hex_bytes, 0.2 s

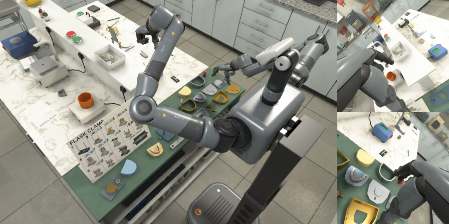R 333 1106 1175, 0 100 1, -71 -1 70, 96, tips 17 -13 122, 29 106 123, 6 107 125, -18 107 121. L -88 688 941, 0 100 0, 69 0 -72, 71, tips 17 13 122, 29 -105 124, 6 -44 75, -13 -40 67. Base. Camera 2180, 0 78 63, 100 0 0

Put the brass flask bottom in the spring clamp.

7FD7FB8098008008000008008008008008008008008008008008008007F77FF80D800800800422800800800800800800800800800800800800800800800
